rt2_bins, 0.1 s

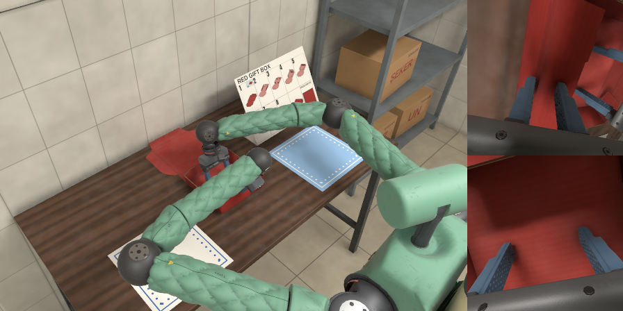R 803 5 18, -29 1 -96, 5 100 0, 81. L 679 11 73, 42 -2 -91, 91 -4 42, 25. Base. Camera -80 777 1214, 53 -51 -68, -70 -72 0

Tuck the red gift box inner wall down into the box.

0 128 128 128 128 128 128 68 128 128 128 127 128 128 170 128 128 128
